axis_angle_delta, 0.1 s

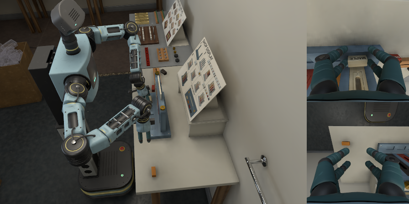R 353 -322 240, -1 0 -100, -1 100 0, 38, tips 19 -27 131, 19 27 131, -19 27 131, -19 -27 131. L 387 111 47, 24 9 -97, -1 100 9, 45, tips 18 30 131, 19 -31 131, -19 -31 131, -19 31 131. Base. Camera 369 -977 1180, 4 68 -73, 99 -10 -4

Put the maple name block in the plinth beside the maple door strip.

right position: 0.0 0.0 0.0; gripper: 3.8; index: 0.0 0.0 0.0; middle: 0.0 0.0 0.0; ring: 0.0 0.0 0.0
left position: -0.1 -0.1 -0.1; rotation: 0.20 0.97 0.11 4.7; thumb: 0.0 0.1 -0.1; index: 0.0 0.0 -0.1; middle: 0.0 0.9 -0.2; ring: 0.0 -0.8 -0.1
base: 0.0 0.0 0.0
